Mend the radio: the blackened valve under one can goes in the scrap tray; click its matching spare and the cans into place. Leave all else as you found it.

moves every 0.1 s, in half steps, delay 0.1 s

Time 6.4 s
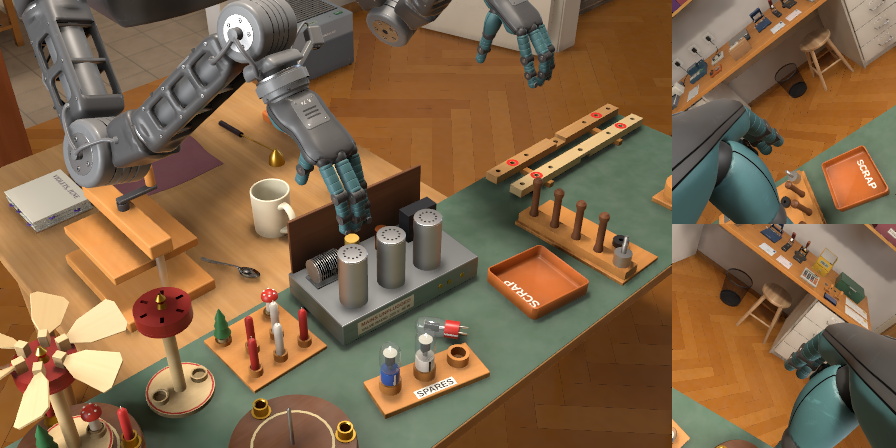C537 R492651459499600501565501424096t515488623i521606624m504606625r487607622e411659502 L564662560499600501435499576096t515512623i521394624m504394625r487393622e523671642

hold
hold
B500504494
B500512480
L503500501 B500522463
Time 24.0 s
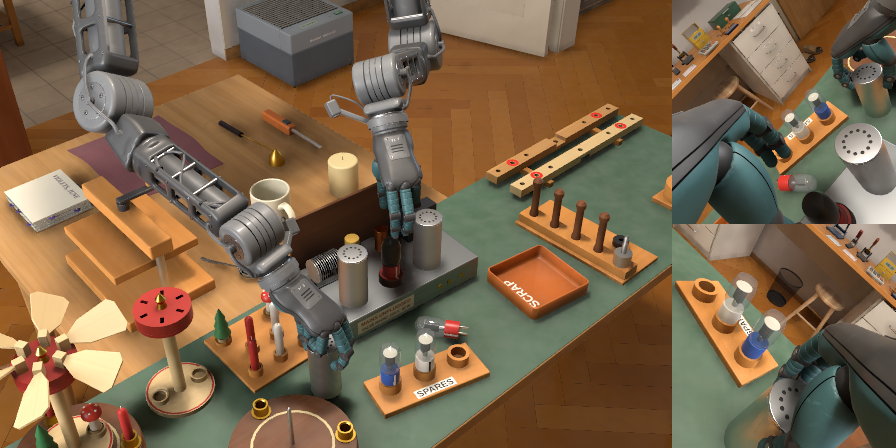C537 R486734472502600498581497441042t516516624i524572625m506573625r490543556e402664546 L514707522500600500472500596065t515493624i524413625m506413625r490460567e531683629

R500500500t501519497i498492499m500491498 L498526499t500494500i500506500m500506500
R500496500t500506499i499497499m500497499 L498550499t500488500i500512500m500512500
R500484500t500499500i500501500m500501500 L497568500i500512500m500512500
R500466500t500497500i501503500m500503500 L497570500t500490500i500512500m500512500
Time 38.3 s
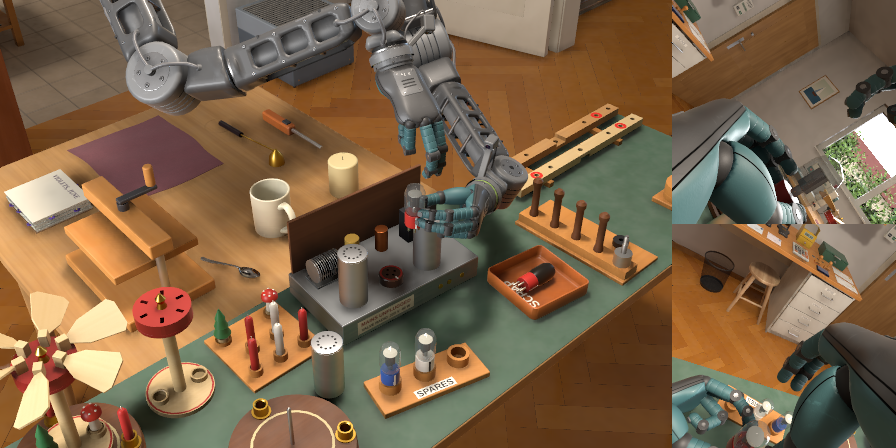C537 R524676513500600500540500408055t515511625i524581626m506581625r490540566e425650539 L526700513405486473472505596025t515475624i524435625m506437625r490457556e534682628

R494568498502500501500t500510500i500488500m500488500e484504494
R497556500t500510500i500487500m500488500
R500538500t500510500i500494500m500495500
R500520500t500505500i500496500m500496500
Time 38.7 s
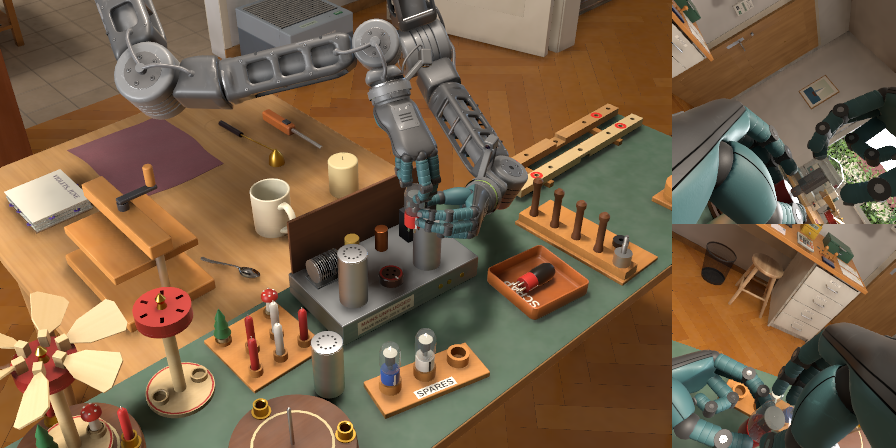C537 R523688513499600501539501408028t515523625i524567626m506567626r490540566e422651539 L526700513405486473472505596025t515475624i524435625m506437625r490457556e534682628

R500512500t500504498i500497499m500498499r500500499
Rt501508497i499494498m500494498r500500497
Rt501514496i499493498m500493497
Rt501515497r500500497
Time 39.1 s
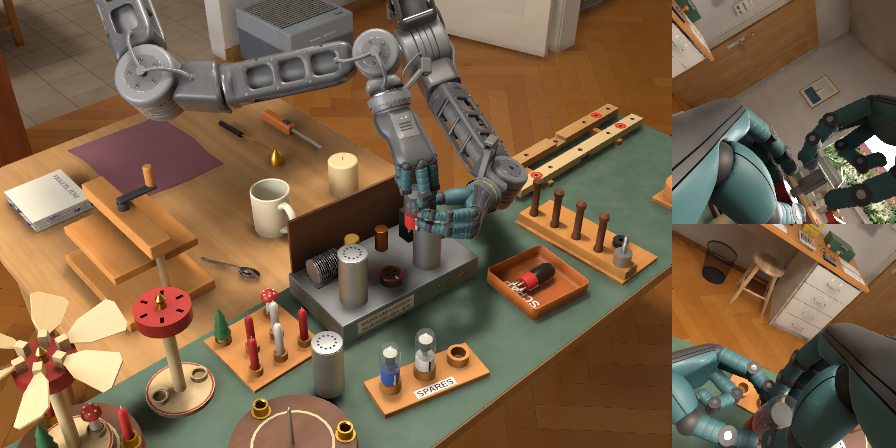C537 R523690513499600501539501408027t515523624i524565625m506566625r490540564e422652540 L526700513405486473472505596024t515475624i524435625m506437625r490457556e534682628

Rt501515497r500500497
Rr500500497 Lt503487497i499508498m500504499
Rm500493498r500500497 L503500500t501495499i500503499m500501499
L509500502t500501500i500499500m500499500
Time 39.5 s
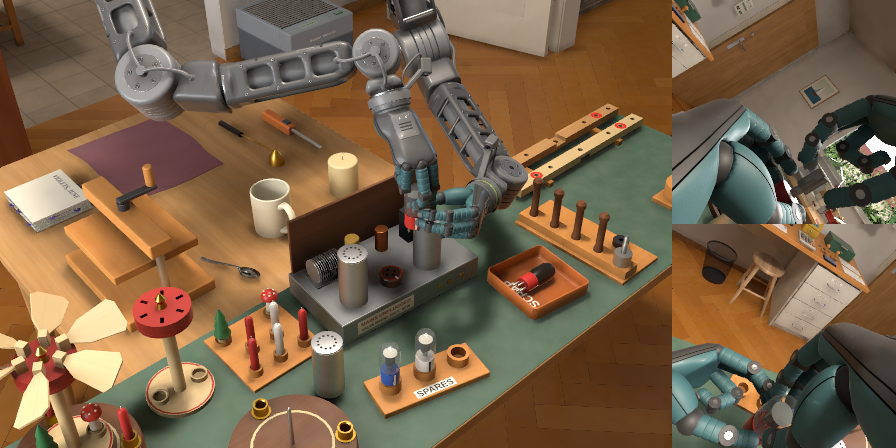C537 R523690513499600501539501408026t515524624i524565625m506566625r490540561e422652540 L526700513405486473472505596025t515475624i524435625m506437625r490457556e534682628

Rr500501497 L525502508t500503500i500497500m500497500
L544506513501500498500t500505500i500495500m500495500
L566510521504500485500t500516500i500483500m500482500r500502504
R500500500500498500500i499493498r500501498 L576506528509500471500t500525500i500473500m500471500r500503506
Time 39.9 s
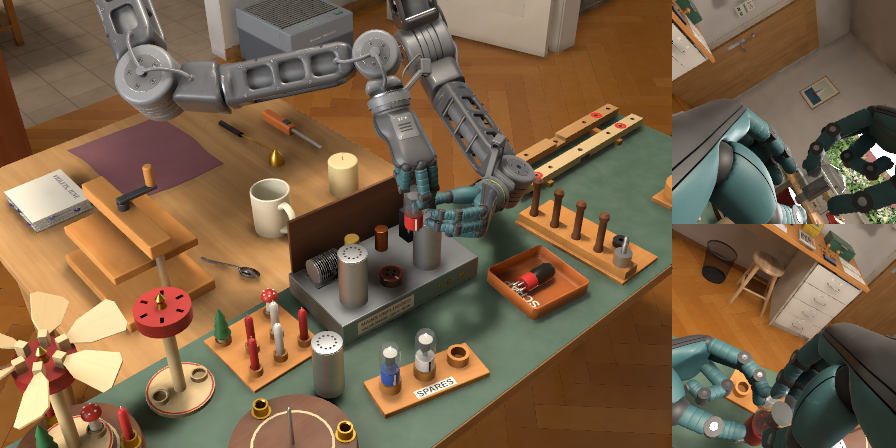C537 R523690513499600501539501408026t515525624i524565625m507566625r490541558e422652540 L532701515405487472472505596033t515480624i524430625m506432625r490457556e539681629

R494500508500490500500 L564500530515498458500i500477500m500475500r500502507
R486504517500480500500 L539494525517498449500r500501506
R474508528498466499500 L520490522518498445500r500500504
R467514533498456499500 L517486520518498445500e571458555
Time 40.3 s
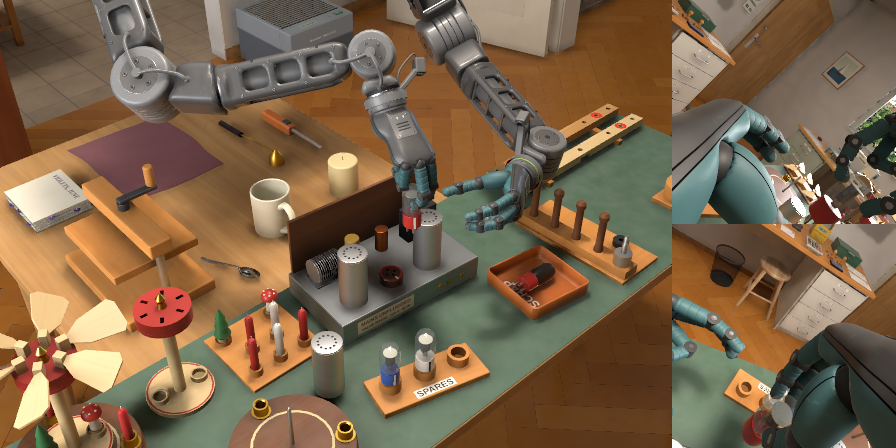C537 R521691515499600501548501412026t515524624i524565625m507566625r490542556e416653539 L544702520406520472472504596083t515502624i524405626m506405625r490460564e551676639

R466530534498454499500 L517484520518498445500r500500501
R471548531500460500500 L517482520516498443500
R483556520500476500500 L516480519516498443500
R495548506 L516478519519498443500
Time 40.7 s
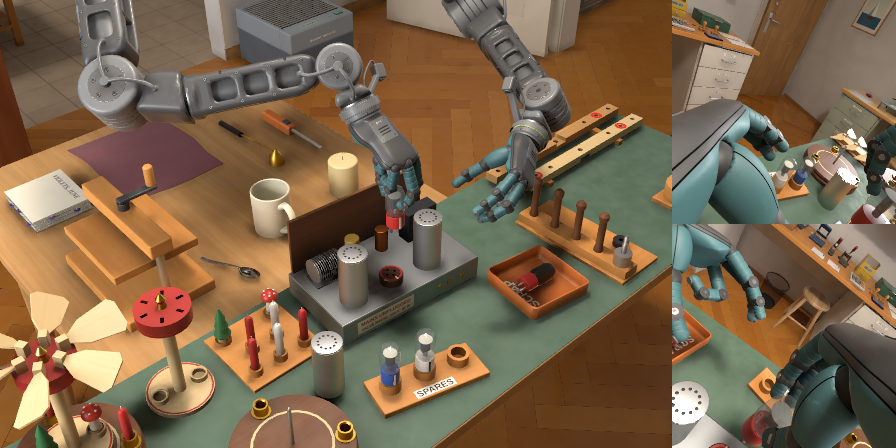C537 R514698522500600500572500431026t515524624i524565625m507566625r490542556e405656539 L548700525423559476473503596084t515503624i524404626m506404625r490460566e567665648

R500530500501498498500 L517474517519498443500
L514470517518498445500e541456501
L511470517518498445500e526472494
L514470517516498443500
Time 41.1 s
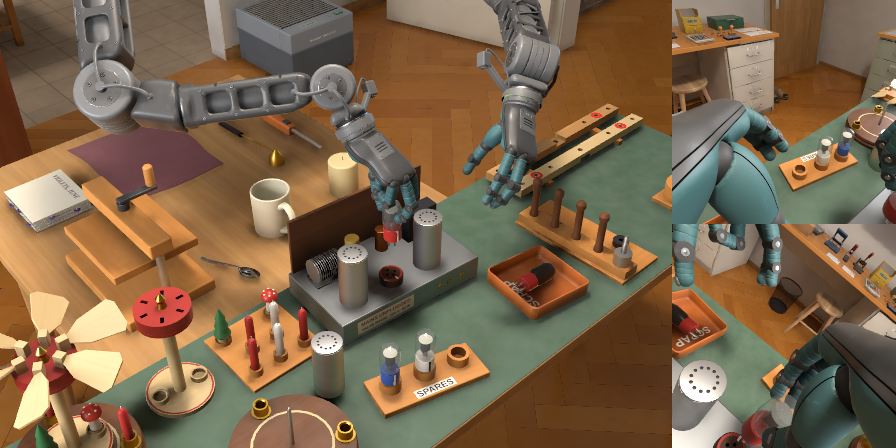C537 R514703522500600500574500432026t515524624i524565625m507566625r490542556e404657540 L552695529452587486473501596084t515503624i524404626m506404625r490460566e576655649

L517470517516498443500
L516472516517498446500
L511478512513496456500
L508484509510498469500
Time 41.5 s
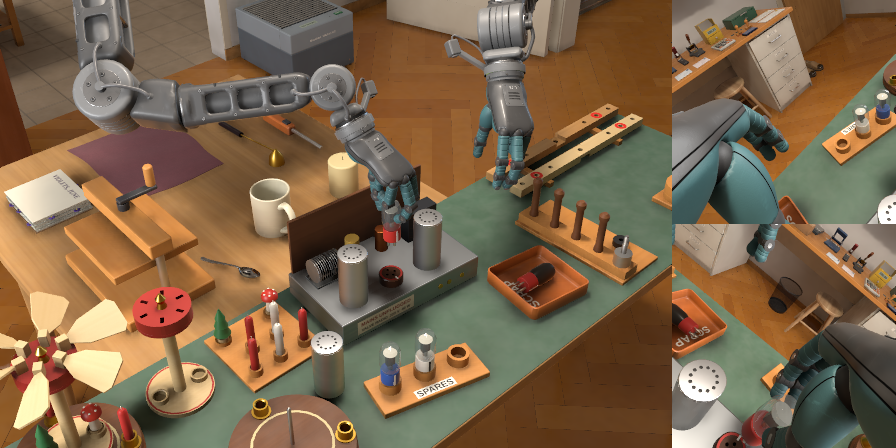C537 R514703522500600500573500432026t515524624i524565625m507566625r490542556e404657540 L556690533490599496472501596084t515503624i524404626m506404625r490460566e580652644

L503492505506500484500
hold
hold
hold
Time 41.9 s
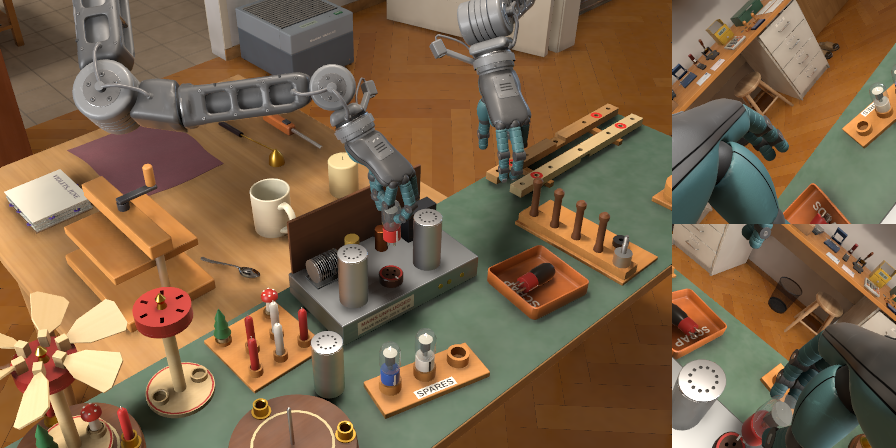C537 R514703522500600500573500432026t515524624i524565625m507566625r490542556e404657540 L557688534500600500472500596084t515503624i524404626m506404625r490460566e580651643

L500500500
R500502500
R500516500499494502500e498496496
R497534500500490503500
R497550500500492503500
R499556502
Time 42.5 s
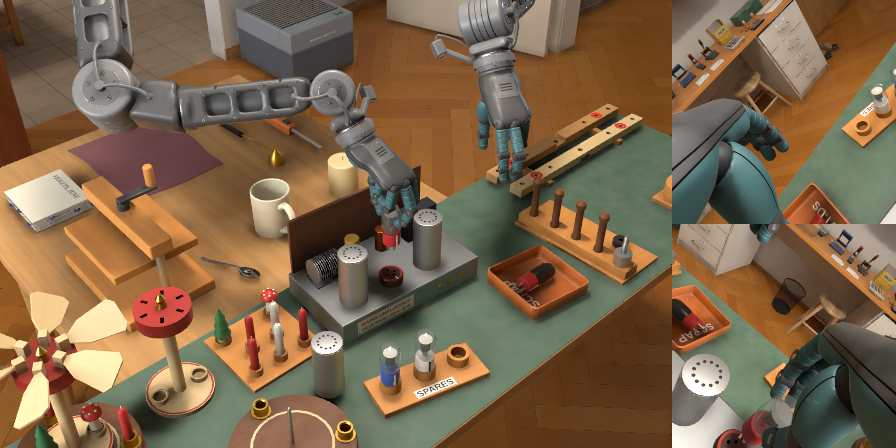C537 R514708522499600500576501435026t515524624i524565625m507566625r490542556e404658540 L557688534500600500472500596084t515503624i524404626m506404625r490460566e580651643

R500548503500498500500
R500534500t502514497m499492497r500501500
R500524500
R500518500
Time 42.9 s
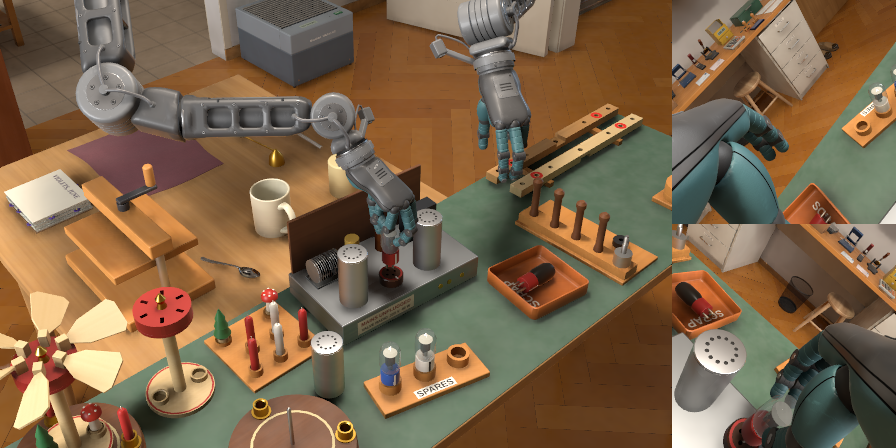C537 R513716522499600500577501436026t515524624i524565625m506566625r490542556e404660542 L557688534500600500472500596084t515503624i524404626m506404625r490460566e580651643

R500514500
R500512500
R500508500
hold
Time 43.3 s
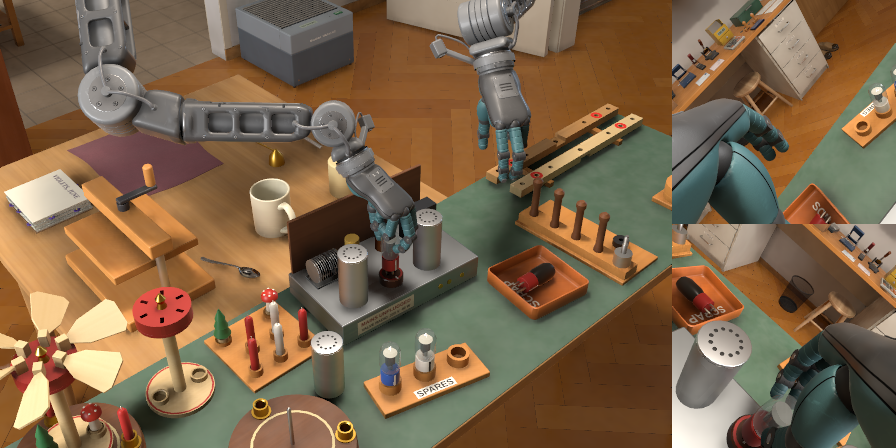C537 R514719522499600500577501436026t516524624i524565625m506565625r490543556e404660543 L557688534500600500472500596084t515503624i524404626m506404625r490460566e580651643

hold
hold
R499508502t502524492i498489496m500489495r500500501
R499516502t503537485i497482494m500482492
R496522502t504540483i497481493m500481491
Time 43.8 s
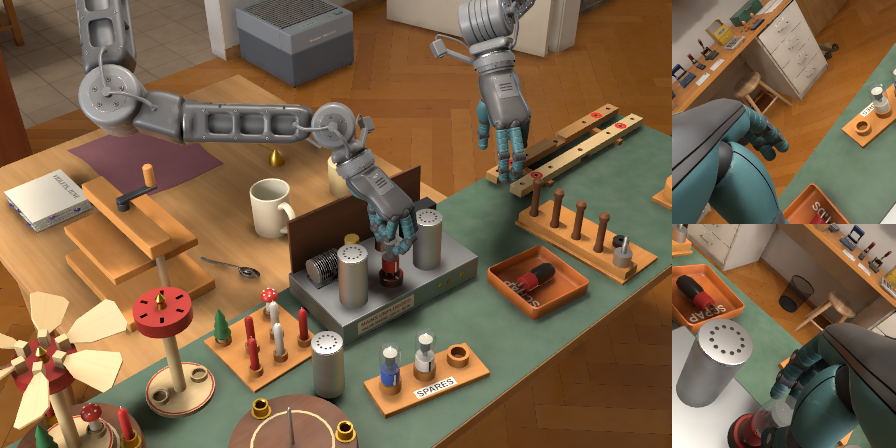C537 R514720522499600500577500436025t516525624i524564625m506565624r490543556e404661543 L557688534500600500472500596084t515503624i524404626m506404625r490460566e580651643

R493524502i497480493m499481491r500500499
R490524502
R487528502t503537484i497481493 L499500502
R487528502t502534487i498482494m500483493
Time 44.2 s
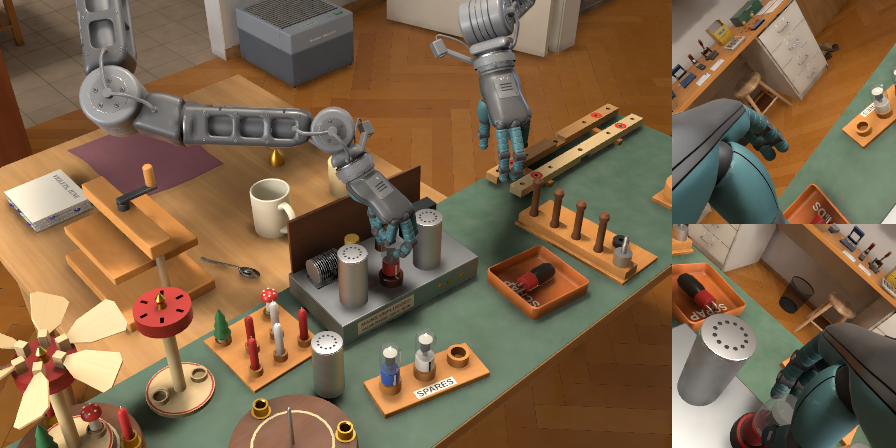C537 R513722522500600500577500437024t516526624i523565625m505565624r490543556e404662544 L558688533500600500472500596084t515503624i524404626m506404625r490460566e580651643

Rt502531488i498483494m500484493
Rt501529490i498485495m500485494
Rt500527491i498486496m500486495
R492518504500500503500t500525492i498487496m501487495
R496508502t500523492m501488495e502496494
R500496500t500523493e505492491
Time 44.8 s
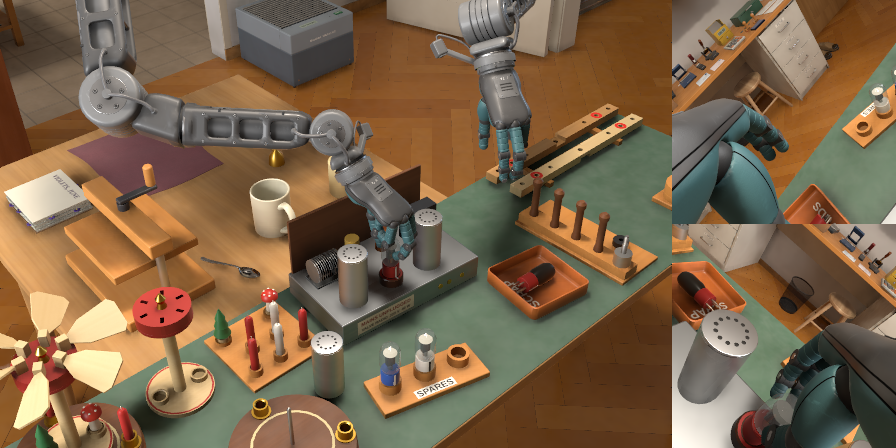C537 R513723522500600499577500437024t517526624i524565625m506566625r490543556e404661544 L558688534500600500472500596084t515503624i524404626m506404625r490460566e580651643

R500496500t499522493i498488496
R500496500
Rt499522494m499489496
hold
Rt499517496i499492498m500491497
R500498500t500506499i500497499m501497499
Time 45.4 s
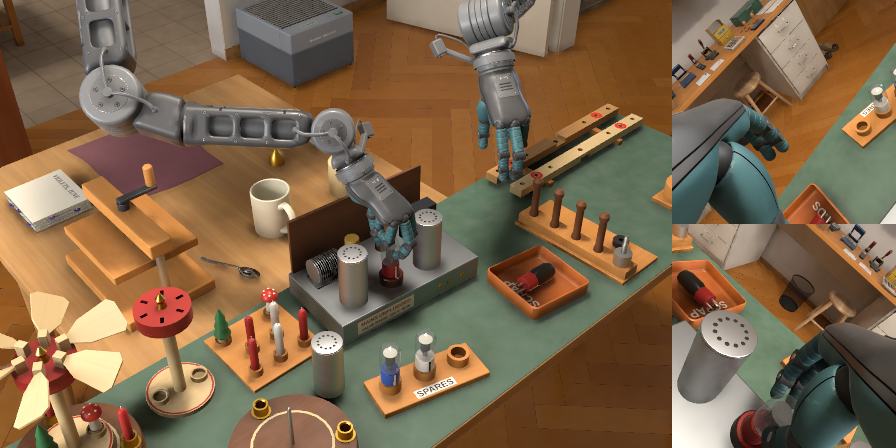C537 R513722522499600500577501436026t516525625i524565625m506566625r490543556e404661543 L557688534500600500472500596084t515503624i524404626m506404625r490460566e581651643

Rt500499500i500501500m501501500
R500484500t500497500i500503500m500503500
R500464500t500495500i500505500m500505500
R498438496t500484499i499517499m500517499r500498504
R493422489t499475499i499527500m500527500r500499505
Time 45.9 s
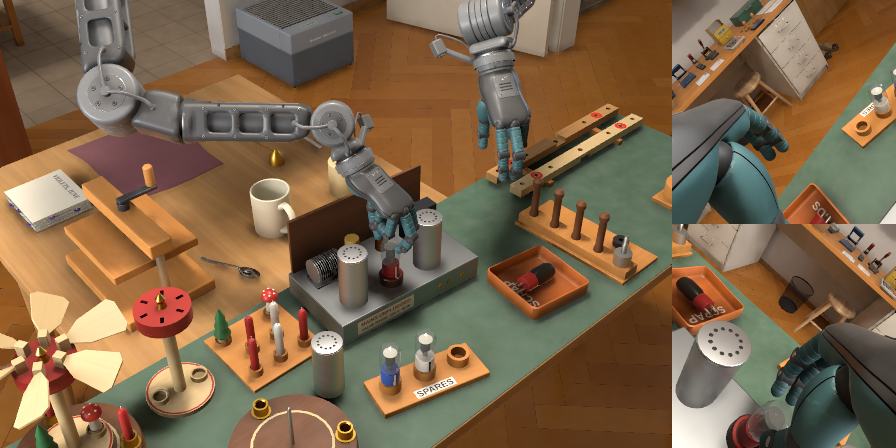C537 R513715522499600500577500437041t516518625i524573625m507574625r490542557e404659541 L557688534500600500472500596084t515503624i524404626m506404625r490460566e581651643

R477428459500498500500t499479500i500523500r500499505
R460450427i500513500r500499506e462464468
R446476402500498500500t500497500r500499505e455464470
R441492393500496500500r500499504
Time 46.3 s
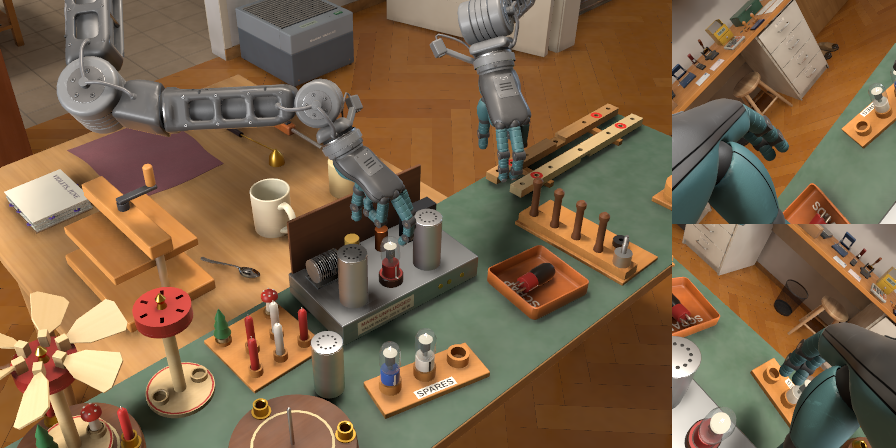C537 R506704509499600499578500437084t515497624i524596625m506596625r490540564e397653535 L557688534500600500472500596084t515503624i524404626m506404625r490460566e580651643

R440500392500496500500
R440498392500496500500
R440500392500496500500
R441504393500496500500
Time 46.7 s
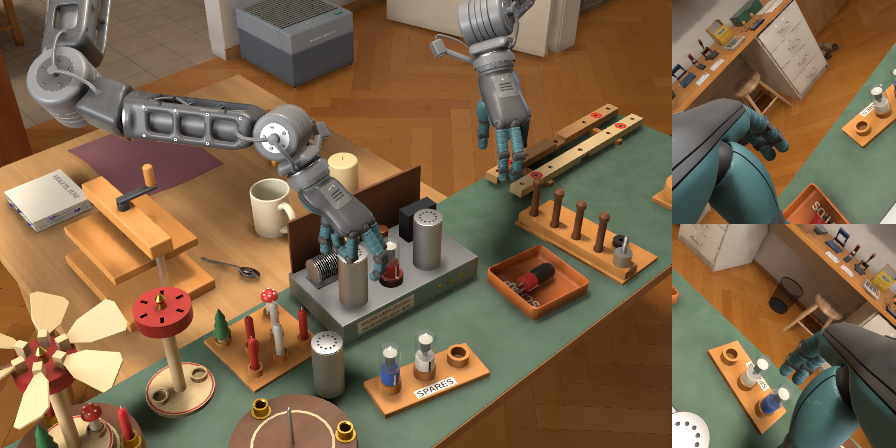C537 R494704486499600500580500440084t515497624i524596625m506596625r490540566e390647532 L557688534500600500472500596084t515503624i524404626m506404625r490460566e580651643

R450526411
R463548435500498500500
R480560468
R495552490
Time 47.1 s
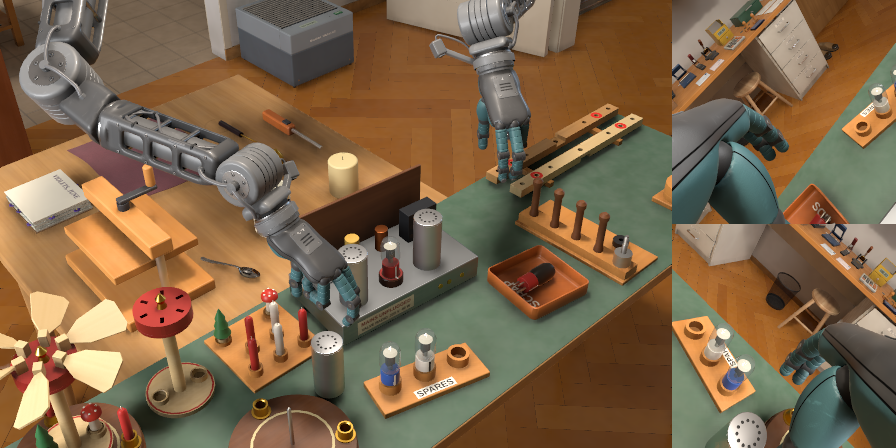C537 R486712472499600500581501441084t515497624i524596625m506596625r490540566e390647531 L557688534500600500472500596084t515503624i524404626m506404625r490460566e580651643

R500532500
R500512500
hold
hold
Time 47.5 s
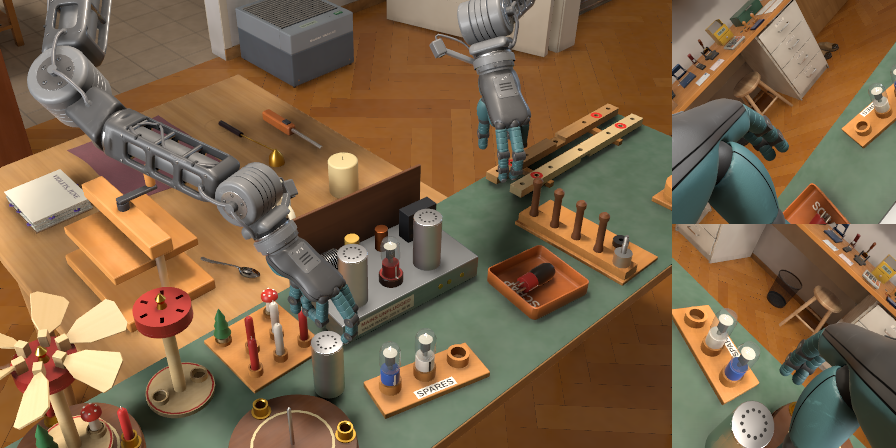C537 R486716472499600500581500441084t515497624i524596625m506596625r490540566e391648532 L557688534500600500472500596084t515503624i524404626m506404625r490460566e580651643

R503524503t500506500i500494500m500494500
R506550502t500512500i500488500m500488500
R506568505t500512500i500488500m500488500e525516511
R505566504t500512500i500489500m500488500e526514509
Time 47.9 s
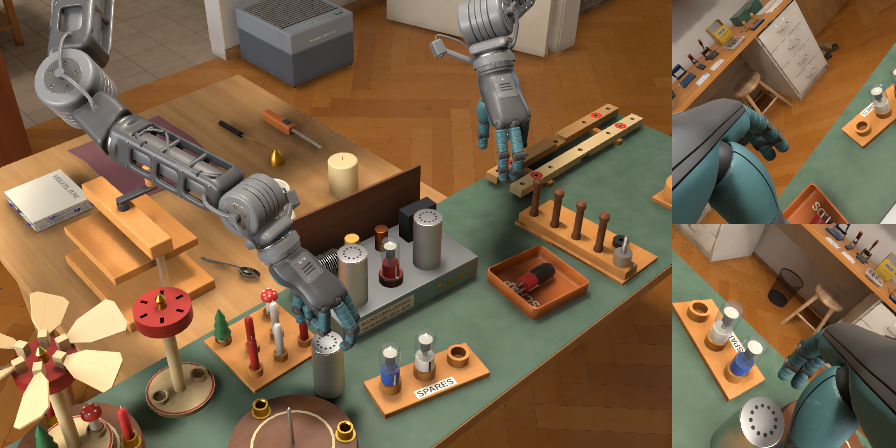C537 R487725472499600500581500441063t515507624i524586625m506585625r490540566e395650534 L557688534500600500472500596084t515503624i524404626m506404625r490460566e580651643

R502554501t500511500i500488500m500488500
R502538501t499510500i500488500m500488500
R500522500t500509500i500495500m500495500
R500512500t500502500m500499500
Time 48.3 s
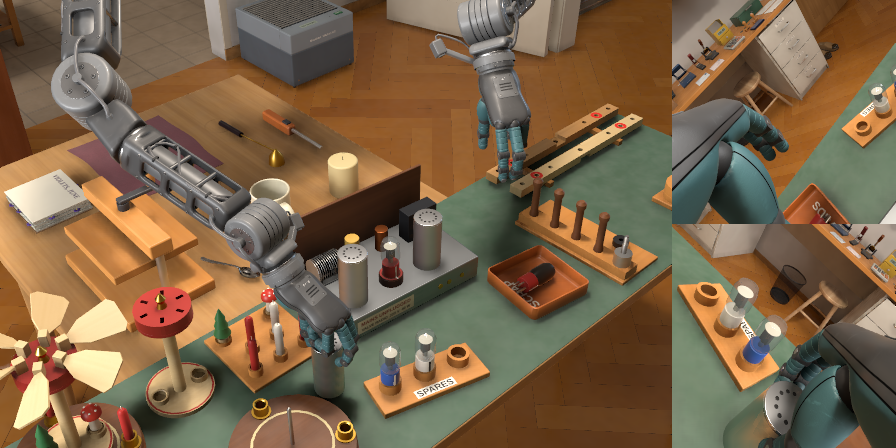C537 R487733472500600500581500441044t515515625i524574626m506574626r490540566e399653535 L557688534500600500472500596084t515503624i524404626m506404625r490460566e581651643

Rt501512498i499496499m500496498r500501498
R499502502t502520496i499491498m500491497r500500497
R499492502t502522495i499489498m500490497r500500497
R499480502t502523495i499486498m500487497r500500497
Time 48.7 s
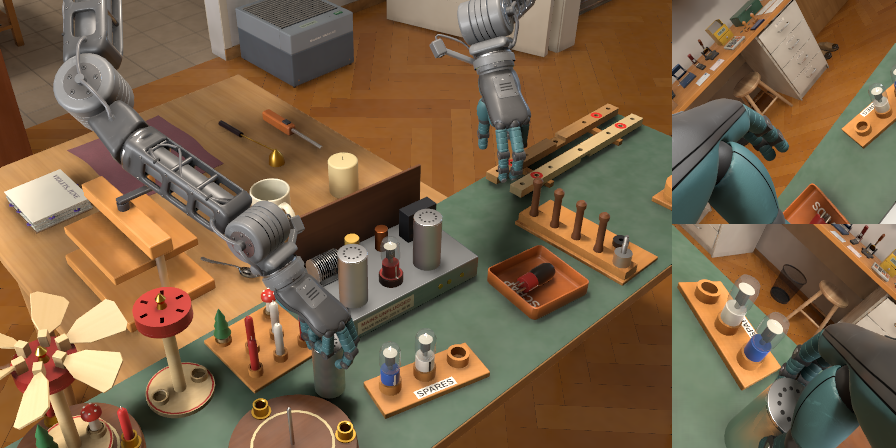C537 R487733473499600500581500441042t515518624i524575625m506575625r490540563e399653535 L557688534500600500472500596084t515503624i524404626m506404625r490460566e581652643

R500456500r500500497
R501440498r500500497
R500438497r500501497
R500446500
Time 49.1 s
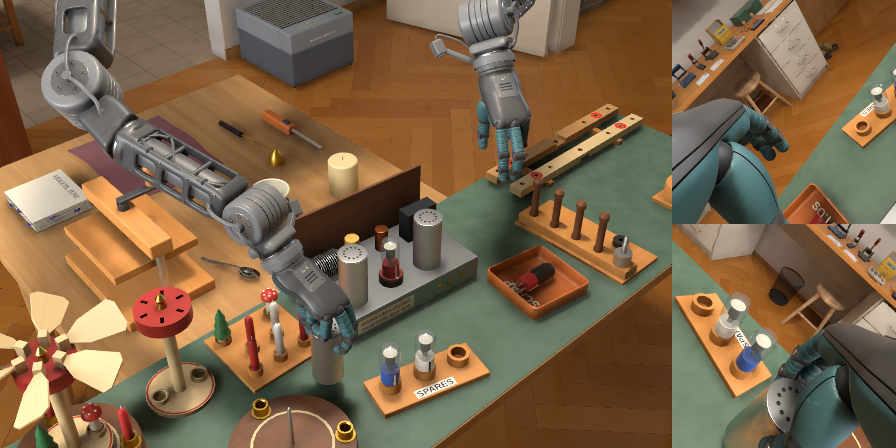C537 R487723472499600500581500441042t515517624i525574626m507574625r490541559e394650533 L557688534500600500472500596084t515503624i524404626m506404625r490460566e581651643

R500468500501500498500r500501497
R500488500
hold
Rr500501499
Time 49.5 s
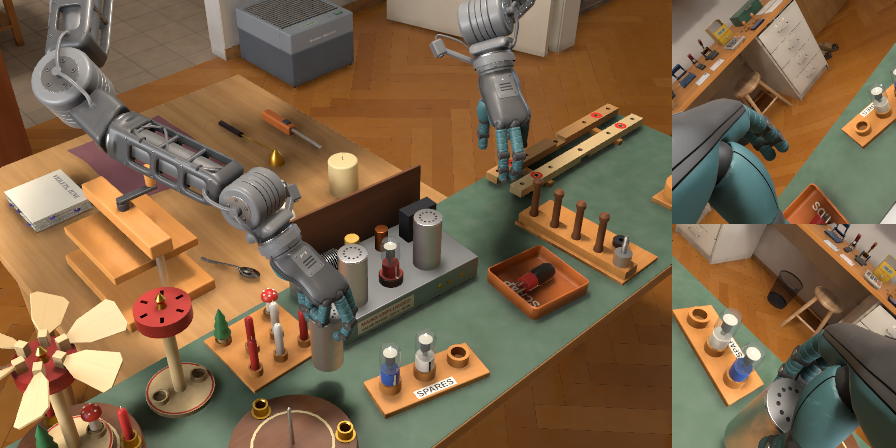C537 R487718473500600500581500441042t515517624i525574626m507574625r490542557e393649533 L557688534500600500472500596084t515503624i524404626m506404625r490460566e581652643

R500496500
R500474500
R500444500
R500406500e474464481
R503382505e472456477
